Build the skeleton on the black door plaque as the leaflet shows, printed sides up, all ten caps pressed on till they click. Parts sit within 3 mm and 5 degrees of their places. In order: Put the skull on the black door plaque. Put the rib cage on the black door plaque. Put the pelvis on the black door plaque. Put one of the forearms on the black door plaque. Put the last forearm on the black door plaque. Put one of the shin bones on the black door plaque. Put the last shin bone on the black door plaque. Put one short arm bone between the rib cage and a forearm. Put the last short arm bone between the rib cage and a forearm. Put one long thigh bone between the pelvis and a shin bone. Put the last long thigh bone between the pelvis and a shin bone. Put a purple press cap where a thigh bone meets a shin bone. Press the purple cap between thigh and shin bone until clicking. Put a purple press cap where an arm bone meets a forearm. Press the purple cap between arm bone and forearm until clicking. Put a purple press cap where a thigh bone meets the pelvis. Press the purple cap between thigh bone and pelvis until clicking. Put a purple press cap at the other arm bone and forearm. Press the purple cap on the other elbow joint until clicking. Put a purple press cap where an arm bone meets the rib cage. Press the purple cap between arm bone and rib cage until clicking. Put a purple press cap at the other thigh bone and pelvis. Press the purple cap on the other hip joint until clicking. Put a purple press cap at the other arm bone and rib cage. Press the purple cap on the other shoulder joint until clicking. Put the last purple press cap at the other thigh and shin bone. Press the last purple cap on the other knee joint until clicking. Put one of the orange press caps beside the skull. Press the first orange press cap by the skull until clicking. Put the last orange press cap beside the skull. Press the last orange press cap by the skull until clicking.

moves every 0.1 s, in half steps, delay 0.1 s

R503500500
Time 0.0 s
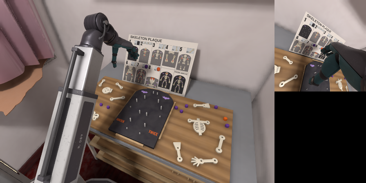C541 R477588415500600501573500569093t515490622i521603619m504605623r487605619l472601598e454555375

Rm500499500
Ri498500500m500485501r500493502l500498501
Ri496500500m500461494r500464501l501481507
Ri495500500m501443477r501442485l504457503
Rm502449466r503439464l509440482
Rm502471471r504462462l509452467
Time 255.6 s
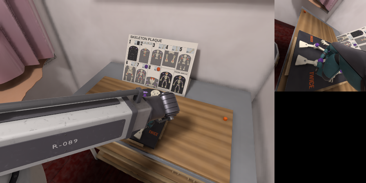C541 R499637357500600500445500584000t517534604i518564605m507534581r492530574l483532566e497580324

R503506500
R502506501
R502506501
R502506501
R502506501
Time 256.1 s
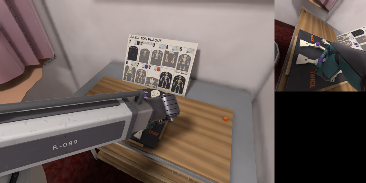C541 R499639357500600500445500584000t517534604i518564605m507534581r492530574l483532566e497581325

R502506501
R502506501
hold
Ri500499500
hold
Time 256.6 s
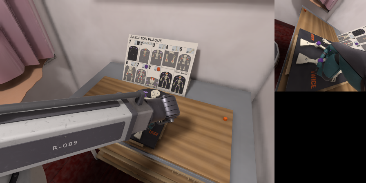C541 R499640357500600500445500584000t517534604i518563605m507534581r492530574l483532566e497582325

Rt500502499
hold
hold
Rt500501500
Rt500499500i500500499r500501500l500501500
Ri500501500r500501500l500500501
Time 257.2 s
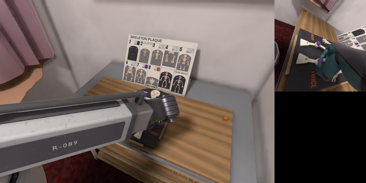C541 R499640357500600500445500584000t517534604i518563605m507534581r492531574l483532566e497582325

Rt500499500r500499500l500499500
Rt500499500i500502500r500499500l501500500
Rt500498500i500502500
Rt500498500
Rt500498500m500501502r500500501l500500502
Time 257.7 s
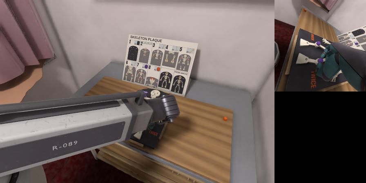C541 R499640357500600500445500584003t517532604i518565605m507534581r492530574l483532566e497582325

R501498498t500498500m500501503r500501502
R501492498r499501503l500500504
R501486498m499501503
R502480497
R507482490m500501502l500501502
R516490482
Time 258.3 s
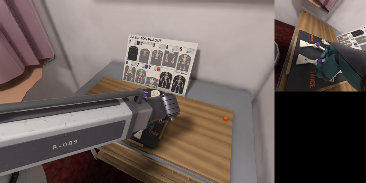C541 R499637357500600500445500584006t517530604i518566605m506535585r491531578l482531569e497580324

R517500483m500501501
R511508491
R504512498
R500512500
R500514500500500500500
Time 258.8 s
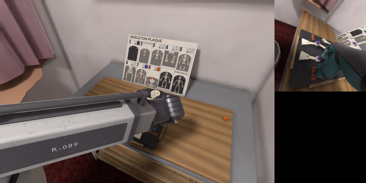C541 R502637354500600500445500584006t517530604i518565604m506536587r491532578l482532570e499580322

R502518501i499501502
R503518500i499502503
Ri498503505
Ri498505506
Ri498507507
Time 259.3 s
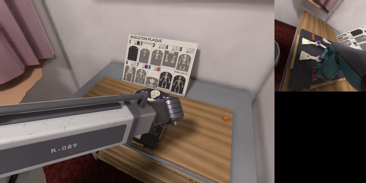C541 R501638354499600500445499584004t517530604i519561601m506536587r491532578l482532570e499581322

Ri497508507
R503514500i497509508
Ri497510508
Ri497511508
Ri497513509
hold
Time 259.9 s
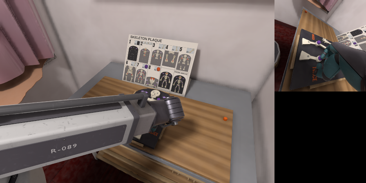C541 R501638354499600501445499584004t517530604i519562602m506536587r491532578l482532570e500581322

R503506500i496515509
R503492502
R499488509i497514507
R489494519
R486506520i499502500
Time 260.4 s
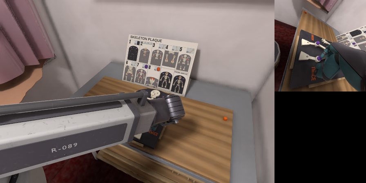C541 R502636354499600500445500584010t517530604i516572610m506537587r491532578l482532570e499579322

R488518513i501492495
R494522508i502490494
R499518502
R502510501i501496498
hold
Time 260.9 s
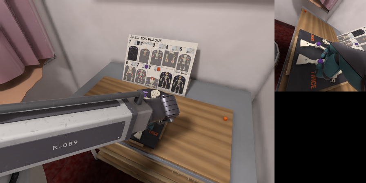C541 R499640357500600500445500584008t517530604i517568606m506537587r491532578l482532570e497582324

hold
Rt500499500i500498500
Rt500502500i500495499
Rt500503500
Rt500504500i501495499
Rt500503500i500499500
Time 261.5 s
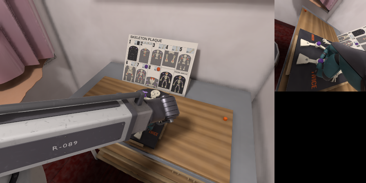C541 R499640357500600500445500584002t517532604i518562605m506537587r491532578l482532570e497582324

Rt500503500
Rt500499500i500498499
Rt501500499i501496498m500498496r500499496l501500497
Rl501499496
R503498500t501502499i501495498m500498496r500499496
Rt500503499m500498496r500499496l501499496
R501496498m500498496r500499496
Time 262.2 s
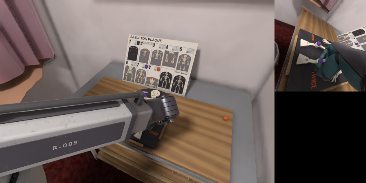C541 R499640357500600500445500584000t518533604i519561604m506535583r491531575l482531566e497582325

R501494498m500499496r500499496l501500497
Rm500499496r500499496l501500498
Rt500501499r500499496
Ri500497498m500500498r500500497
Ri500498499m500501500l501501501
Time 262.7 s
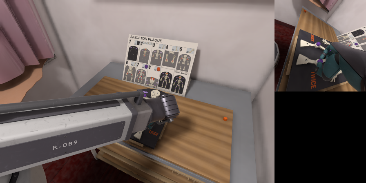C541 R499639357500600500445500584000t518534604i519560604m506533576r492529570l483531561e497581324

R503498500r500500499
R507488500t500500499i500499500m500500501r500499500l500500501
R516476502500504500500t500499500i501500500m500499500r500499500l500499500
R535478503500510500500i500502501m500499500r500500501
R557488506500514500500t500495501i499506501m500501503r500501503l500500502
R587494509500522500500t500494502i499507501m500503507r500502505l500501503
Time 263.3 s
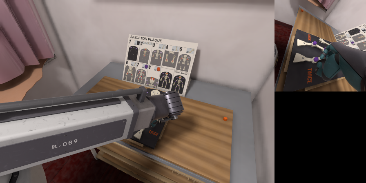C541 R506635358500600500451500587000t518533603i519562605m507533578r492529571l483530562e502578324

R609498509500528500500t500495500i499505500r500502505
R623500510500532500500t500498500m500502506r500501504l500502507
R632502511500534500500r500501503
R632502511501534498500
R632502511500536497500m500501501
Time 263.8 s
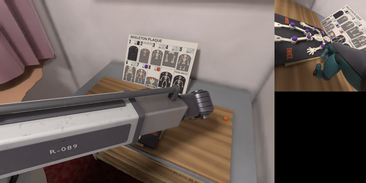C541 R537635360499600500477500597009t518528604i518567605m507536586r492531578l482532569e526579324

R632500511500536497500
R632500511500534497500l500500501
R632502511501534498500
R629504512501534498500
R626516509500534497500
